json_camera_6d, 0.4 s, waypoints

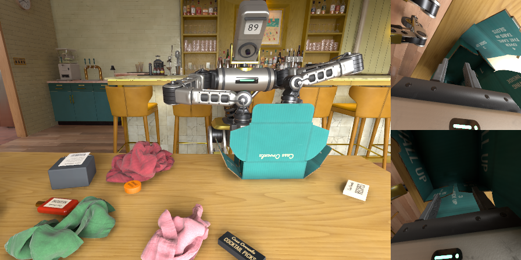R 181 85 836, 1 96 27, 7 27 -96, 76. L 375 11 896, -11 97 20, 41 22 -89, 38. Base. Camera 402, 0 -96 -28
{"right": {"position": [0.181, 0.085, 0.836], "rotation": [0.998, -0.025, 0.061, 0.065, 0.270, -0.961], "gripper": 0.076}, "left": {"position": [0.375, 0.011, 0.896], "rotation": [0.907, 0.018, 0.420, 0.406, 0.223, -0.886], "gripper": 0.038}, "base": [0.000, 0.000, 0.000]}

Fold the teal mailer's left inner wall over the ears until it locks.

{"right": {"position": [0.181, 0.095, 0.840], "rotation": [0.998, -0.024, 0.060, 0.064, 0.281, -0.958], "gripper": 0.076}, "left": {"position": [0.448, 0.000, 0.875], "rotation": [0.617, 0.089, 0.782, 0.752, 0.224, -0.619], "gripper": 0.047}, "base": [0.000, 0.000, 0.000]}
